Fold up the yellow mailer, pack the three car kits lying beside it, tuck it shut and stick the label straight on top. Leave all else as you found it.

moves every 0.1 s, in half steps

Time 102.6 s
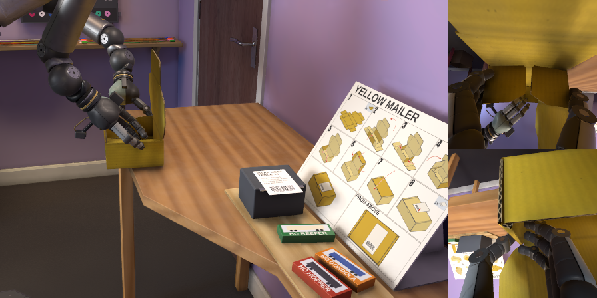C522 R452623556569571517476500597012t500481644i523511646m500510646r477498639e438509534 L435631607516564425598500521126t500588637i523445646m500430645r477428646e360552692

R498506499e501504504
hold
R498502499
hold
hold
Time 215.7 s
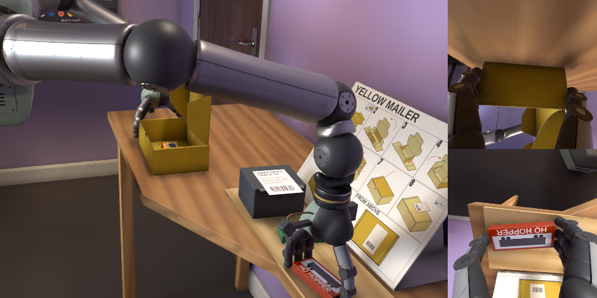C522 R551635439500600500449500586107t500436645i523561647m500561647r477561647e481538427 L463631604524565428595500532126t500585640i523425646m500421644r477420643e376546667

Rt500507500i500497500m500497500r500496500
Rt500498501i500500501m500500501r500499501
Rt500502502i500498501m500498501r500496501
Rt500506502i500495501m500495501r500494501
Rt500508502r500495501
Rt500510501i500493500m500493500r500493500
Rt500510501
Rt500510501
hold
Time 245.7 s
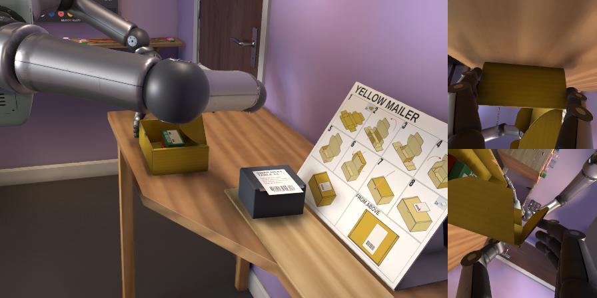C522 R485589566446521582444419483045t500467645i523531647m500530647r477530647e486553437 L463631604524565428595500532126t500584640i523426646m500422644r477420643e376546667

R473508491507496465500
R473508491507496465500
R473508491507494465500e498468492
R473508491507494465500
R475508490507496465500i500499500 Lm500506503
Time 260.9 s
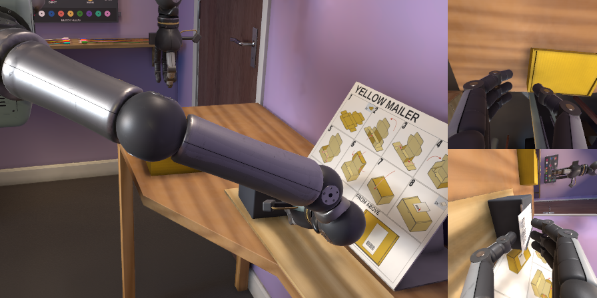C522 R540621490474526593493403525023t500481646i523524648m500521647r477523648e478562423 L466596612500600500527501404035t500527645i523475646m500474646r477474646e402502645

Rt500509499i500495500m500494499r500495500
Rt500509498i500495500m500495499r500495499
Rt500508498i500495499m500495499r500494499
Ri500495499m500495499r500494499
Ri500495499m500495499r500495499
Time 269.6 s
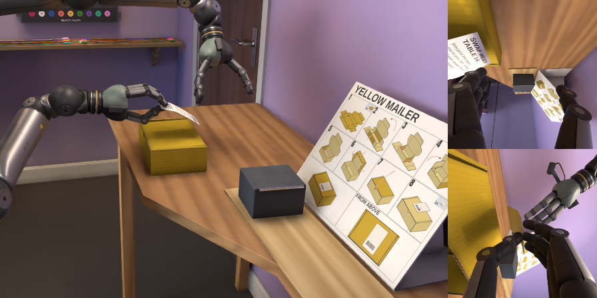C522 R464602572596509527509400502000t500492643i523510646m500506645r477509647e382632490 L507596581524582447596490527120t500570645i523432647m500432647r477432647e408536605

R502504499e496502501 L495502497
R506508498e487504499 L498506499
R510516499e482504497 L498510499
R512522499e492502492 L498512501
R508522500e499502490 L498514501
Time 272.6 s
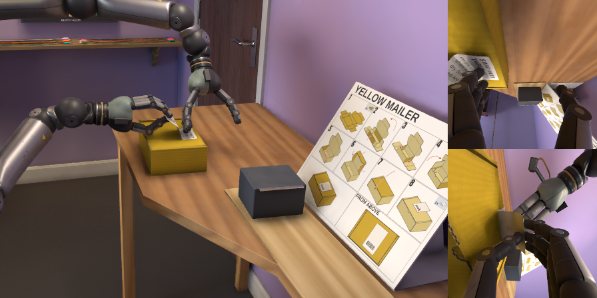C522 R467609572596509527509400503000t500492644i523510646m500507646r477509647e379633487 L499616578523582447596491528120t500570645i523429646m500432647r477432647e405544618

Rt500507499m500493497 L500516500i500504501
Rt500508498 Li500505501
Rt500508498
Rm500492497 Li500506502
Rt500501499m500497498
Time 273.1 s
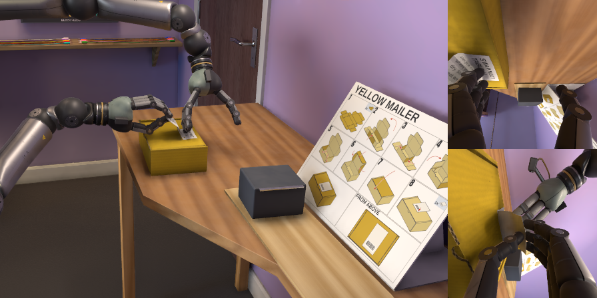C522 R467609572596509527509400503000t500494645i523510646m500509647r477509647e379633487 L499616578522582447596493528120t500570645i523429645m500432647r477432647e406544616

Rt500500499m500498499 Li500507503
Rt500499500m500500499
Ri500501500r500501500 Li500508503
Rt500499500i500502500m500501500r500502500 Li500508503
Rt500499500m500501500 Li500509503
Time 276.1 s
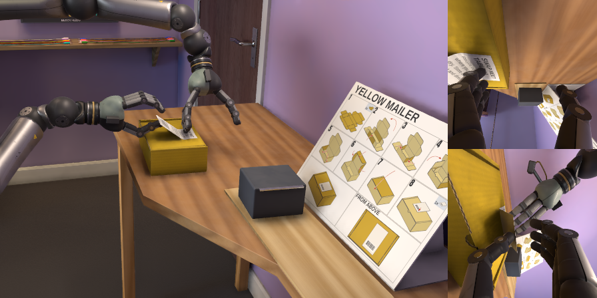C522 R462609570596509527509400502027t500477646i523521646m500521647r477521647e376634487 L499616578521582447596493528120t500570645i523431646m500432647r477432647e406544616

R496498499 Li500515504
R493498498t500504498
R489498497
R484498496
R484498496
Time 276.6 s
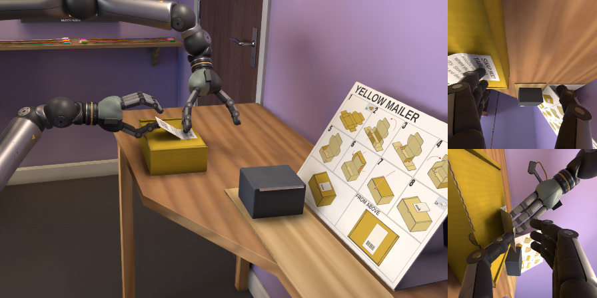C522 R461609570596509527509400503029t500474646i523521646m500521647r477521647e375634486 L499616578521582447596493528120t500570645i523431646m500432647r477432647e406544616

R486496495t500507498
R493498496500500500500t500502499 Li500516504
Rt500499501 Li500516503
Rt500498501 Li500515503
Rt500498501
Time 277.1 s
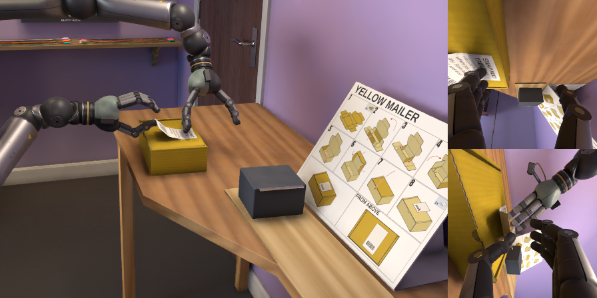C522 R459608569596509527508400503025t500479645i523521646m500521647r477521647e374634486 L499616578521582447596493528120t500570645i523432647m500432647r477432647e406544616

hold
hold
R500502500
R502502499
hold
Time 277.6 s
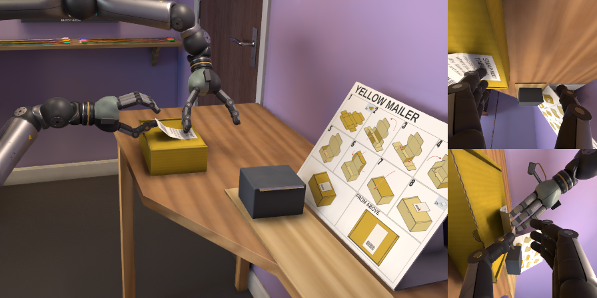C522 R459609569596509527508400503026t500478645i523521646m500521647r477521647e374634486 L499616578521582447596493528120t500570645i523432647m500432647r477432647e406544616

hold
hold
R491502496
R479502493
R466500491e467506494
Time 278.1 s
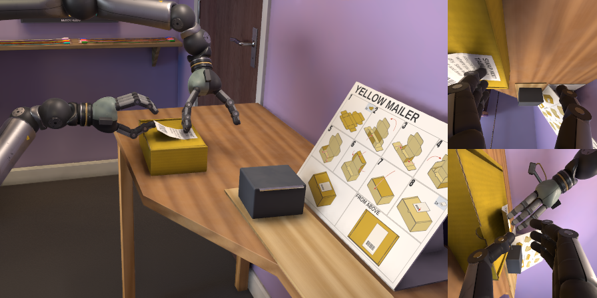C522 R457609569596509527509400503026t500478645i523521646m500521647r477521647e372635485 L499616578521582447596493528120t500570645i523432647m500432647r477432647e406544616

R458496489e448506498
R451496488e446504494
R451496487e458502491
R461496488e465502493 Li500514503
R477498492e468502496
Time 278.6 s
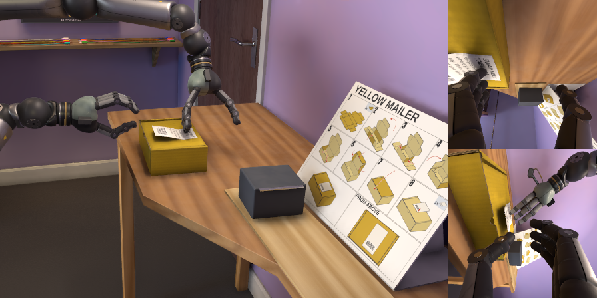C522 R446608565596509527509400503026t500478645i523521646m500521647r477521647e360636483 L499616578521582447596493528120t500570645i523432647m500432647r477432647e406544616

R489500497
hold
hold
R504498484500498500500t500498500i500501500m500501500r500501500 L504506501
R508496467500494500500t500495500i500505500m500505500r500505500 L504496501
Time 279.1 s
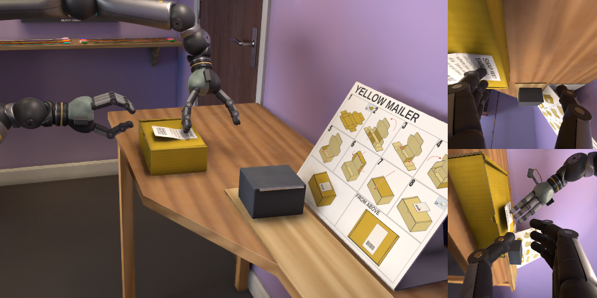C522 R445608564596509528509400503026t500478645i523521646m500521647r477521647e358636481 L499616578521582447596493528120t500570645i523433647m500432647r477432647e406544616

R516494444500492500500t500491500i500508500m500508500r500508500 L504480499
R519492426500490500500t500489500i500510500m500510500r500510500 L501466498504500493500i500509503
R520490420500488500500t500488500i500511500m500511500r500511500 L498466499515498494500i500495500
R520490420500488500500t500488500i500512500m500512500r500512500 L492478500530494496500i500489498
R521490418500488500500t500488500i500512500m500512500r500512500e554450363 L492488502542490495500i500489497
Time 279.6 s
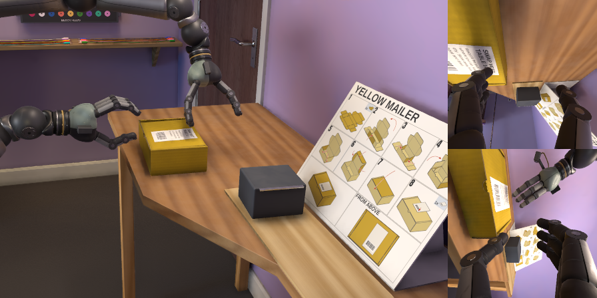C522 R450606545592509537509400504053t500464645i523535647m500535647r477535647e365632454 L499610579526587457595486528120t500570645i523439649m500432647r477432647e405538619

R521490419501488498500t500487500i500512500m500512500r500512500e558430356 L492494502550488495500
R521490419501488498500t500489500i500509500m500510500r500509500e556410356 L490498503555488495500
R521492419500488500500i500506500m500506500e555386359 L490498503553490496500
R522492421500488500500 L490502503543492497500
R521492426500488500500 L493508504530492496500
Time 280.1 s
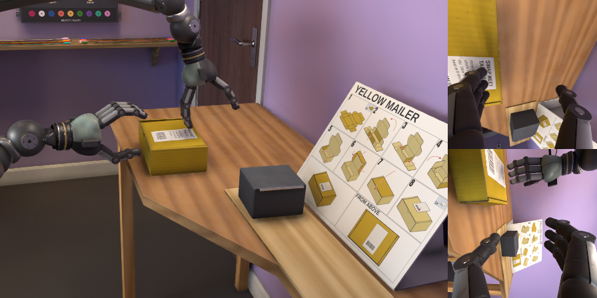C522 R456604526588509546508400504078t500451645i523547647m500547647r477547647e379605416 L498610580532595499591470527120t500570645i523433647m500432647r477432647e406529606

R515494442498490501500 L495516504516496498500
R508492462498494501500 L497518503
R503496482500498500500 L497518503
L495512504
L496506501
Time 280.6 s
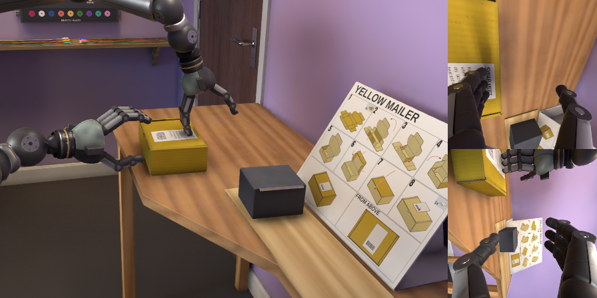C522 R459603514585509552508400505080t500450645i523548647m500548647r477547647e385584404 L498614581533594509590466526120t500570645i523433647m500432647r477432647e407531603

hold
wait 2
Li500499500
hold
R496498501
Li500498499m500500499
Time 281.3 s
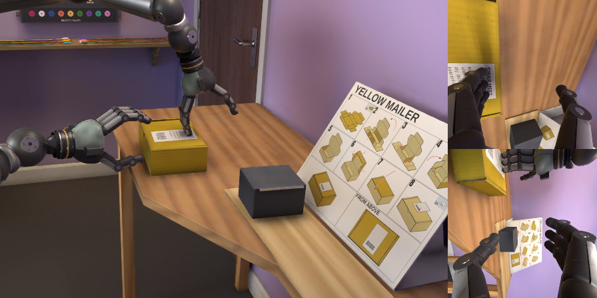C522 R459603514585509551507400505080t500450645i523548647m500548647r477547647e384584404 L498614581532594510591466526120t500570645i523433647m500432647r477432647e407531602

R497498503
R497498503
Lm500499500
L496500501
L491500498
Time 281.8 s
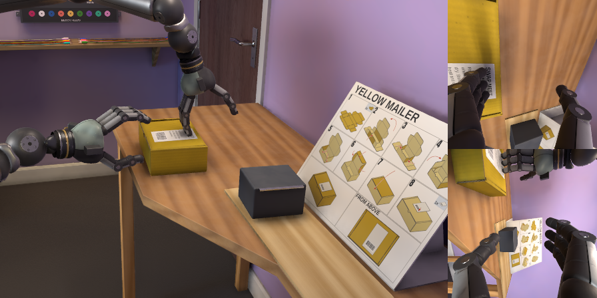C522 R459603514585509551508400505080t500450645i523548647m500548647r477547647e384585404 L498614581532594509591466526121t500570645i523433647m500432646r477432647e407531603

L484502496
L474504495
L467506492r500499499
L465508493i500497499
L464510491500500500500r500498499
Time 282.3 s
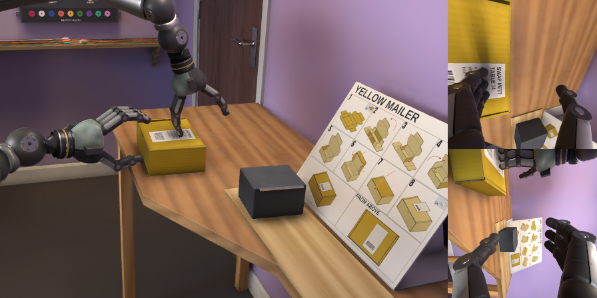C522 R459603514585509551507400505080t500450645i523548647m500548647r477547647e384585404 L491615579533594509590466526119t500570645i523435647m500433647r477432646e406529608

L464512491i500494499m500499500r500499500
L464512489
L462514490i500491498
L462516490i500489498m500495499
L462516490i500488497m500494499
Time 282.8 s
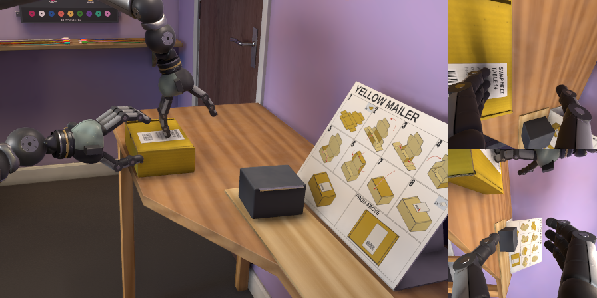C522 R459603514585509551507400505080t500450645i523548647m500548647r477547647e384585404 L483615577532594509591467526116t500570645i523439648m500436647r477433647e404527613

L464516491i500487497m500493499
L485516498i500485495m500493498
L507514504i500483495m500492498
L519508507i500484495
L521504509i500487496
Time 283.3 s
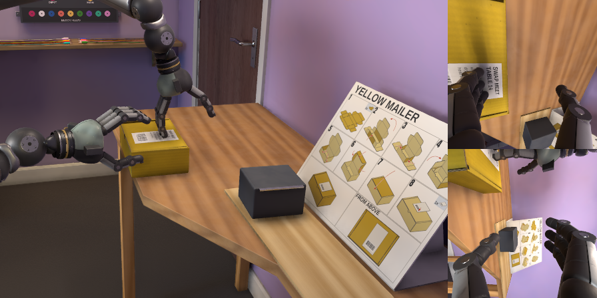C522 R459604514585509551508400505080t500450645i523548647m500548647r477547647e384585404 L483615577531595509591468526126t500569645i523426645m500426645r477430646e404528614

L517500508m500501500
L510498506i500497499m500504501r500503501
L505498503i500507502m500505501
Li500510503m500505502r500504501
Li500509503m500505502r500504501
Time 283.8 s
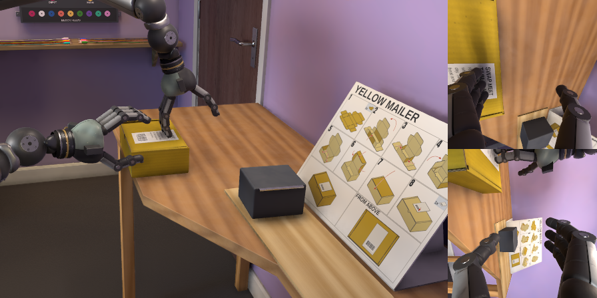C522 R459603514585509551507400505080t500450645i523548647m500548647r477547647e384585404 L485615577532594509591467526123t500570645i523427645m500429646r477432646e404528613

Li500507502
L498498501500500500500i500506502m500505501r500500501
L501492502499500498500r500499500
L502484501501500496500i500502501m500502501
L505472503i500499500m500499500
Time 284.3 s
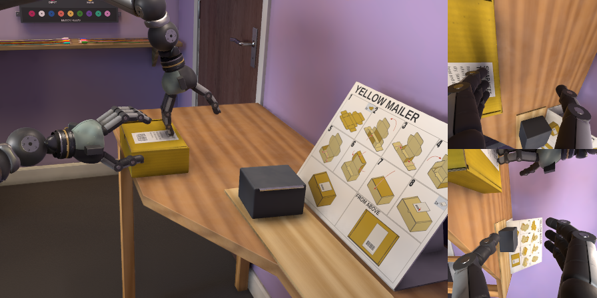C522 R459604514585509551508400505080t500450645i523548647m500548647r477547647e384585404 L486613578533594510590466526118t500570645i523434647m500434647r477433647e404527613

L503462503
L497456511499500502500
L489452520496500509500e492468494
L477446535493500519500e488456493
L463440547491500527500e485452490
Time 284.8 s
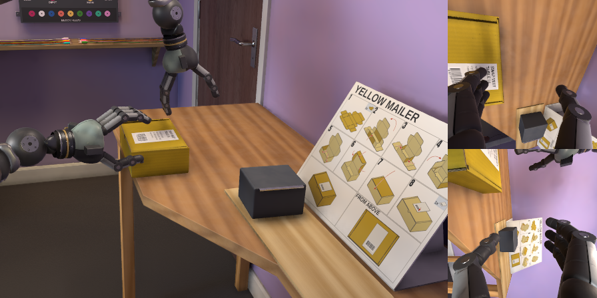C522 R459604514585509551508400505080t500450645i523548647m500548647r477547647e384585404 L483600583523597507593476527119t500570645i523432647m500433647r477432647e402519612

L457438553490500532500e485452481
L459444548491500529500e490460470
L467454540494500522500e495472466
L476468525496500516500e499482467
L487484514496500509500e500492477
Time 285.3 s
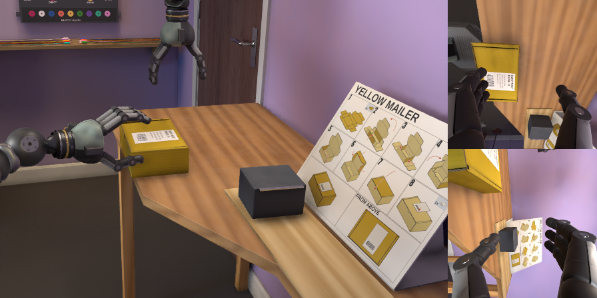C522 R459604514585509551508400505080t500450645i523548647m500548647r477547647e384585404 L475588593503600501596497528119t500570645i523432647m500433647r477432647e398509607

L493494504e503500489
hold
L497500503
hold
L496502499502500499500
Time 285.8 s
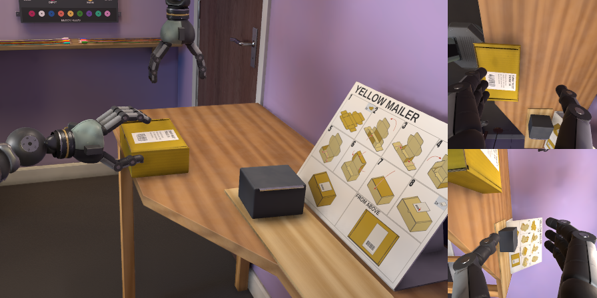C522 R459603514585509551508400505080t500450645i523548647m500548647r477547647e384585404 L475588594501600500596499528119t500570645i523432647m500433647r477432647e398508606

L497514488502500493500
L498530476505500486500
L500548463507498479500
L502562448509496471500
L504570439509496466500
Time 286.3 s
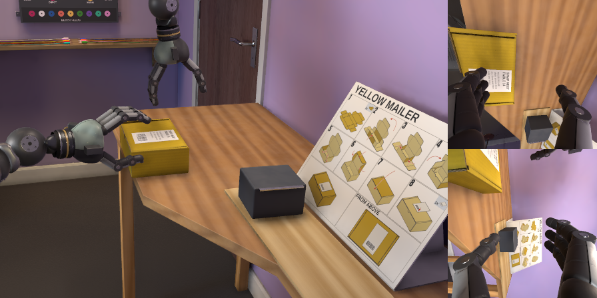C522 R459603514585509551508400505080t500450645i523548647m500548647r477547647e384585404 L476598586516599505594483529119t500570645i523432647m500433647r477432647e398511614

L504568439510498468500
L501556458506498478500
L500542477503500487500
L498532492500500494500
L498524499
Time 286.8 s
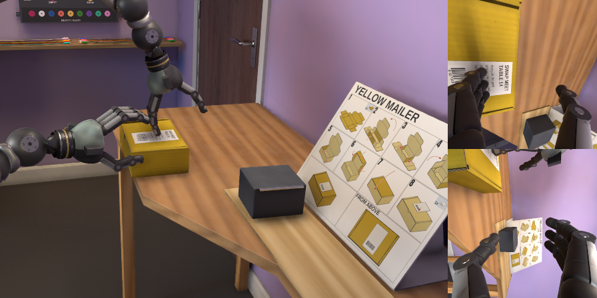C522 R459604514585509551508400505080t500450645i523548647m500548647r477547647e384585404 L477613575534594510589465529119t500570645i523432647m500433647r477432647e401517613

L497518503
L499512502
hold
L499508502
hold
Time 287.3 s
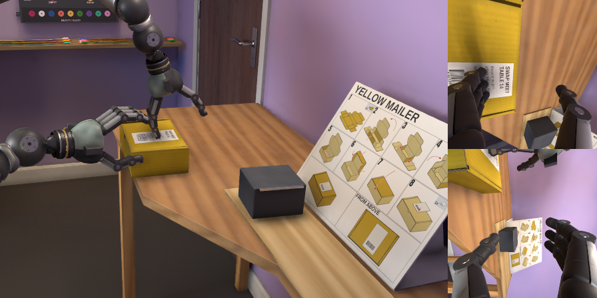C522 R459603514585509551507400505080t500450645i523548647m500548647r477547647e384585404 L477615575532594510590466529120t500570645i523432647m500432647r477432647e401519613

hold
L504508505m500499500
L512506507
L524506510i500501500
L533506514
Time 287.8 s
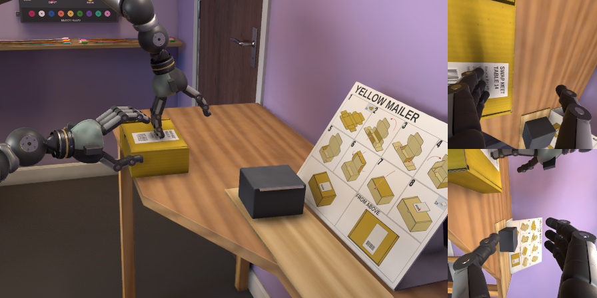C522 R459603514585509551507400505080t500450645i523548647m500548647r477547647e384585404 L480615576532594510590467529124t500569645i523428645m500428646r477432647e402520612

L537506515i500505501m500504501e507510481
L538506517m500506501
L538506517i500505502
L535508515i500505502m500506502
L530508512i500507503m500505502
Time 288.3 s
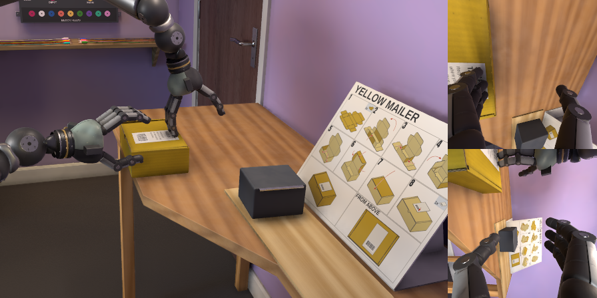C522 R459603514585509551507400505080t500450645i523548647m500548647r477547647e384585404 L490615579531595510590467529121t500570645i523427645m500432646r477430646e404523606

L522508511i500509503r500503501
L512508507i500510503r500503501
Li500511503
Li500511503r500501500
Li500511504r500499500
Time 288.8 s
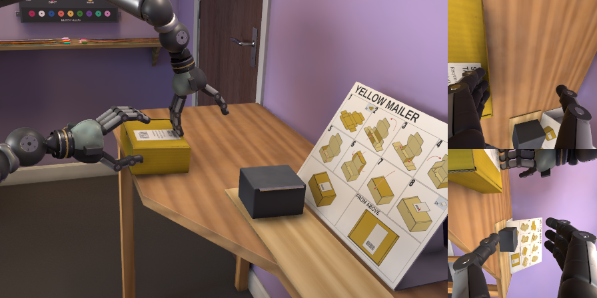C522 R459603514585509551507400505080t500450645i523548647m500548647r477547647e384585404 L492614580531595510590467529119t500570645i523431646m500433647r477433647e405524604

Li500510503
L504510505
L505508505m500499500
L508506506i500510503m500497499
L510504508
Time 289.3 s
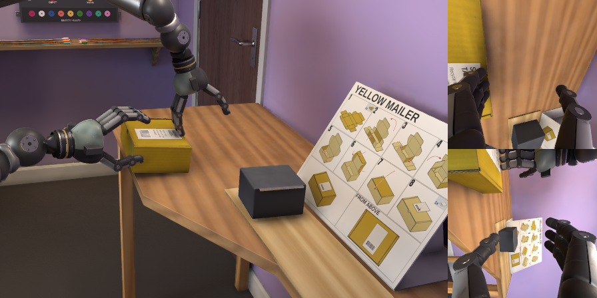C522 R459603514585509551507400505080t500450645i523548647m500548647r477547647e384585404 L493614580531594511590467529119t500570645i523435647m500433647r477431647e405524603

L512502507
L517498508i500498499r500502500
L519494507i500493498
L517490508
L512484507
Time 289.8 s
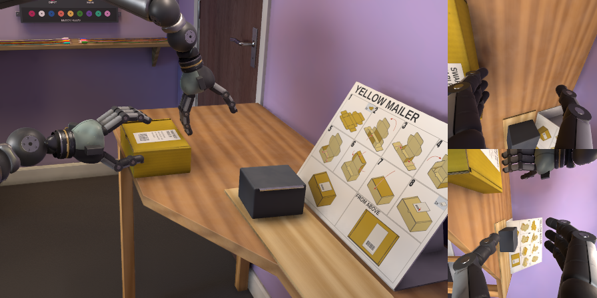C522 R459604514585509551508400505080t500450645i523548647m500548647r477547647e385585404 L498613582533594511589465529120t500570645i523434647m500432646r477432646e406526601

L505476505i500498499
L501470502
L498472501
L496482501
hold
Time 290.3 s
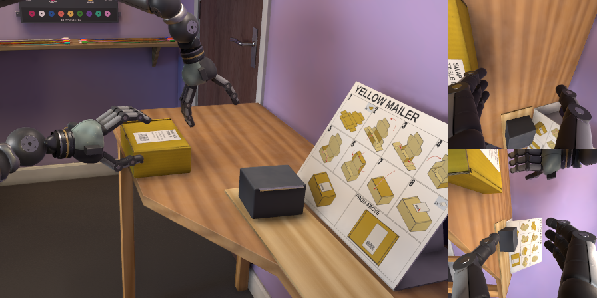C522 R459603514585509551508400505080t500450645i523548647m500548647r477547647e384585404 L499608582533594511589465529120t500569645i523432646m500432647r477432646e405523600

hold
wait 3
L499498502
hold
hold
L478500496
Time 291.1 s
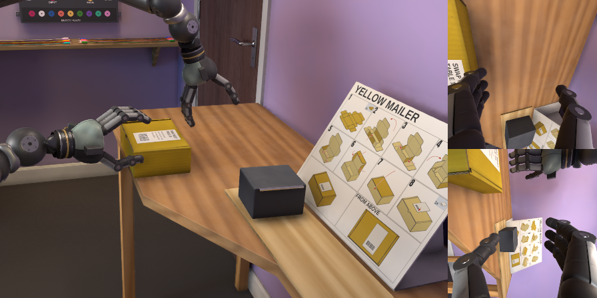C522 R459603514585509551508400505080t500450645i523548647m500548647r477547647e384585404 L499608582533594511589465529120t500569645i523432646m500432647r477432646e405523600

L456500491
L428496487
L408496482500498500500
L401498477e477466544
L400500476
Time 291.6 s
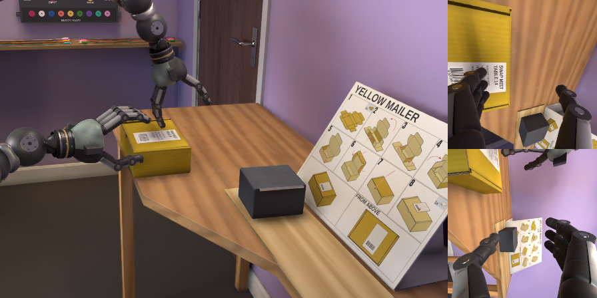C522 R459603514585509551507400505080t500450645i523548647m500548647r477547647e384585404 L477608577534593511589464529120t500569645i523432646m500432647r477432646e400515613

L400500476501500502500
L401500477
L405502480501498502500
L414508482
L445526488e501502502
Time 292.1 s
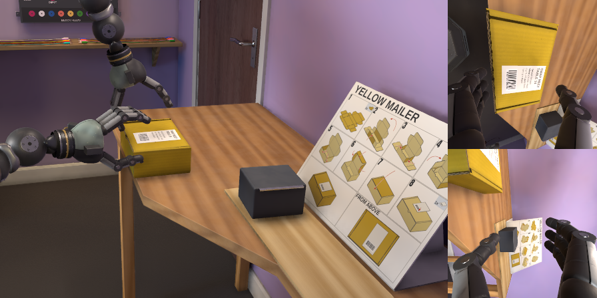C522 R459603514585509551507400505080t500450645i523548647m500548647r477547647e384585404 L453609571534593511589465530120t500569645i523432646m500432647r477432646e395510621

L478544496499500502500
L496554499
L503552503
L514534506
L524514510
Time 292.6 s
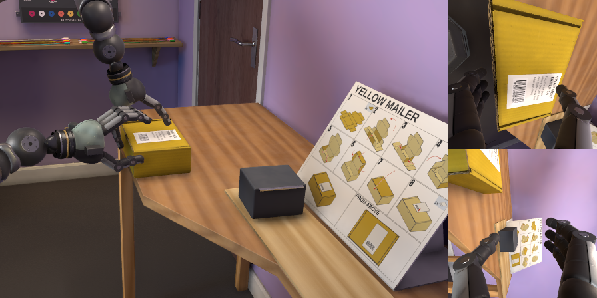C522 R459603514585509551508400505080t500450645i523548647m500548647r477547647e384585404 L454621571532594511589466530120t500569645i523432646m500432647r477432646e398517620

L528502513
L531498514
L535498513
L535498513
L535498513
